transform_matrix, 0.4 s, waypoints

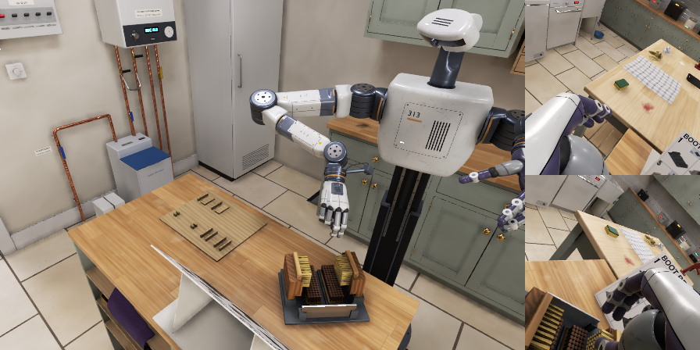R 452 -151 237, 24 4 -97, 87 43 24, 27, tips 15 26 125, 24 68 125, 6 68 125, -10 41 66, -21 40 59. L 504 140 495, 46 -68 -57, -76 -63 15, 96, tips 15 12 123, 21 -106 124, 4 -106 125, -13 -107 122, -28 -104 102. Base. Camera 1189 -3 867, -75 -40 -53, -49 87 3
right matrix: -0.427 0.871 0.244 0.452 0.902 0.430 0.042 -0.151 -0.068 0.238 -0.969 0.237; gripper: 0.027; thumb: 0.015 0.026 0.125; index: 0.024 0.068 0.125; middle: 0.006 0.068 0.125; ring: -0.010 0.041 0.066; little: -0.021 0.040 0.059
left matrix: 0.459 -0.762 0.458 0.504 -0.365 -0.631 -0.684 0.140 0.810 0.147 -0.568 0.495; gripper: 0.096; thumb: 0.015 0.012 0.123; index: 0.021 -0.106 0.124; middle: 0.004 -0.106 0.125; ring: -0.013 -0.107 0.122; little: -0.028 -0.104 0.102
base: 0.000 0.000 0.000

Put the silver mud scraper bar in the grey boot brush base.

right matrix: -0.429 0.871 0.237 0.450 0.901 0.432 0.045 -0.152 -0.063 0.233 -0.970 0.237; thumb: 0.015 0.026 0.124; middle: 0.005 0.067 0.125; ring: -0.010 0.040 0.066; little: -0.021 0.039 0.060
left matrix: 0.460 -0.761 0.457 0.505 -0.365 -0.632 -0.684 0.140 0.809 0.148 -0.569 0.494
